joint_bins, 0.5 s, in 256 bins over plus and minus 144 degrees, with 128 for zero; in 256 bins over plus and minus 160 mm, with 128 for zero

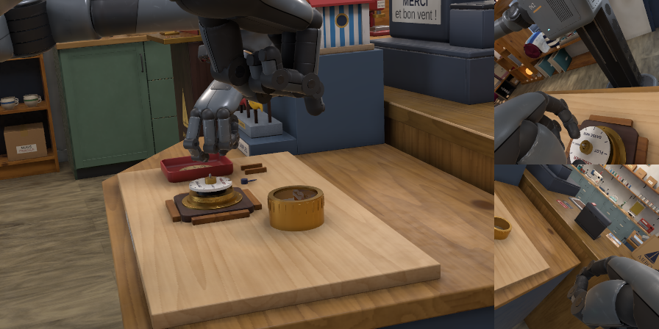R joints 59 87 -28 109 -87 74 -161, 516 -193 1085, 8 3 -100, 92 37 9, 0, tips 35 77 95, 30 110 120, 6 40 65, -13 38 60. L joints 88 66 -82 69 138 -103 -107, 563 296 933, -2 -1 -100, 67 74 -2, 14, tips 18 -25 107, 26 -67 109, 6 -44 74, -13 -40 66. Torso joints 539. Camera 383 -698 1195, 22 94 -26, 97 -24 -7

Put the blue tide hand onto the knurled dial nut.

128 128 128 128 128 128 128 0 128 128 128 128 128 128 128 128 128 128 128 128 126 133 126 123 131 144 149 38 128 128 128 128 128 128 128 128 128 128 128 128 128
